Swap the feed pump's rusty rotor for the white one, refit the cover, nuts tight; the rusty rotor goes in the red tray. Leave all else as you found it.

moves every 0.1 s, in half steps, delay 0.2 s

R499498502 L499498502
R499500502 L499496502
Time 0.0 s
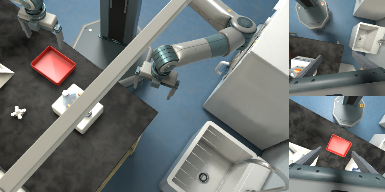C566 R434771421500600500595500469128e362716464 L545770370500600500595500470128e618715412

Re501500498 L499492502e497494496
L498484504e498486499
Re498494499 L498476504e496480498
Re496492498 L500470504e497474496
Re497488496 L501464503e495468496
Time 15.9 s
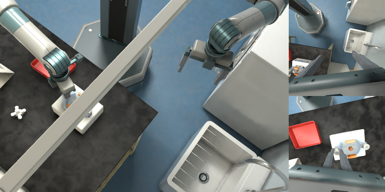C566 R458789371499600500565500424023e401711434 L582737374500600500595500470128e641691433

R500496504500356500500
R500496504500356500500
R500496504500362500500
R500496504500402500500
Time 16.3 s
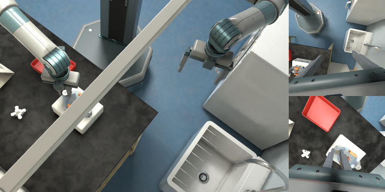C566 R458789371500600499600500496023e401711434 L582737374500600500595500470128e641691433

R500496504500446500500
hold
hold
hold
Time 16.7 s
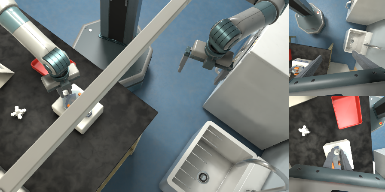C566 R458789371500600500583500556023e400711434 L582737374500600500595500470128e642691433

hold
R498496504500502500510
R498496504500510500500
R498496504500548500500
R498498504500592500500
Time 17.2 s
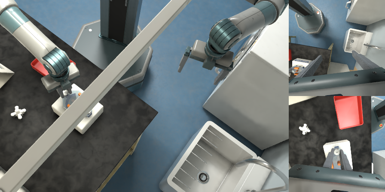C566 R458788371500600500582500557033e400711434 L582737374500600500595500470128e642691433

R499500502500626500500
R499500502500638500500
R499498502500642500500
R498498504500644500500
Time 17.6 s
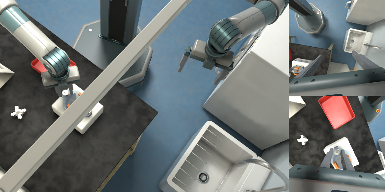C566 R458788371500600500600500510033e401711434 L582737374500600500595500470128e641691433

R498498504500644500500
R498498504500644500500e505498498
R498498504498644499500
R499498502498644499500
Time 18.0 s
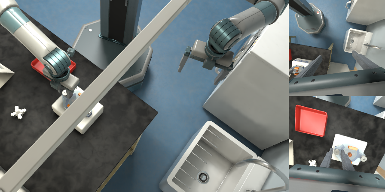C566 R458788371499600500574500433033e401712434 L582737374500600500595500470128e641691433

R498498504498644499500
R499498502500642500500
R498498504500642500500
R499498502500644500500
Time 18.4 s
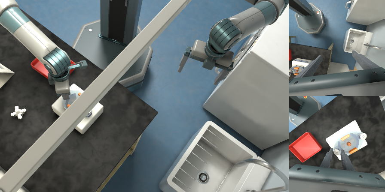C566 R458788371499600500501500400033e401711434 L582737374500600500595500470128e641691433

R498498504498644499500
R498498504498644499500
R498498504498644499500
R499498502500644500500
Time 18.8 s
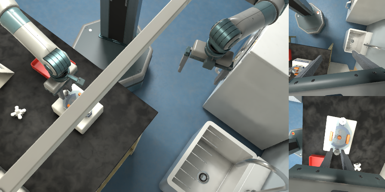C566 R458788371499600500434500425033e401712434 L582737374500600500595500470128e641691433

R499498502500644500500
R499498502500642500500
R499498502500642500500
R498498504500644500500
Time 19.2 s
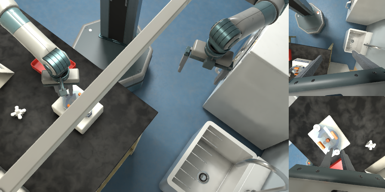C566 R458788371500600500400500508033e401713434 L582737374500600500595500470128e641691433

R498498504500644500500
R498498504500644500500
R498498504500644500500
R498498504500644500500
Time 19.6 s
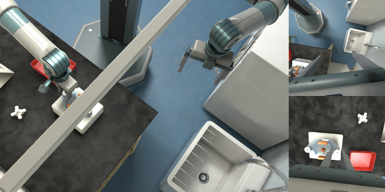C566 R458788371500600500439500579033e401714434 L582737374500600500595500470128e641691433

R498498504500644500500
R499498502500636500500
R499498502500598500500
R499498502500546500481
